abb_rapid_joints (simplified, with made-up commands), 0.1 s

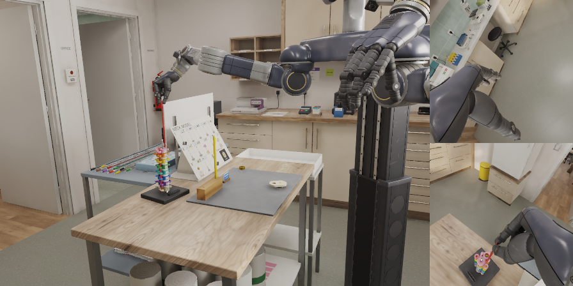R joints 30 105 91 60 -62 -90 -46, 463 -624 420, 21 31 -93, 82 -57 0, 0, tips 15 35 125, 17 51 125, 6 44 67, -10 42 59, -22 41 53. L joints 90 93 -40 107 96 -102 19, 363 379 499, 0 0 -100, -100 0 0, 96, tips 15 12 123, 21 -106 124, 4 -106 125, -13 -107 122, -28 -104 102. Torso joints 738. Base. Camera 831 805 565, -38 -90 -23, -92 40 -4
T_ROB_R: MoveAbsJ [30.1,105.3,91.0,60.4,-62.1,-90.3,-46.4], v10, fine, tool0;
T_ROB_R: g_MoveTo 0.0;
T_ROB_R: Set_thumb [15.4,35.1,124.8];
T_ROB_R: Set_index [17.1,51.1,125.4];
T_ROB_R: Set_middle [6.1,44.1,66.7];
T_ROB_R: Set_ring [-10.2,41.7,58.9];
T_ROB_R: Set_little [-21.7,40.7,53.5];
T_ROB_L: MoveAbsJ [90.3,92.7,-40.0,107.1,96.1,-101.6,19.4], v10, fine, tool0;
T_ROB_L: g_MoveTo 96.0;
T_ROB_L: Set_thumb [15.1,12.0,123.1];
T_ROB_L: Set_index [21.1,-105.7,124.2];
T_ROB_L: Set_middle [4.0,-106.2,125.3];
T_ROB_L: Set_ring [-12.5,-106.9,121.6];
T_ROB_L: Set_little [-28.1,-104.4,102.2];
Set_torso [737.7];
Set_base [0.0,0.0,0.0];

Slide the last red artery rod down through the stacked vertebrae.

T_ROB_R: MoveAbsJ [29.8,104.1,91.4,61.2,-61.2,-89.6,-47.4], v80, fine, tool0;
T_ROB_R: Set_thumb [17.0,44.2,122.4];
T_ROB_R: Set_index [17.6,47.5,123.9];
T_ROB_R: Set_middle [6.1,44.1,67.3];
T_ROB_R: Set_ring [-10.3,41.9,58.7];
T_ROB_R: Set_little [-21.3,40.7,53.4];
Set_base [0.0,-0.1,0.0];
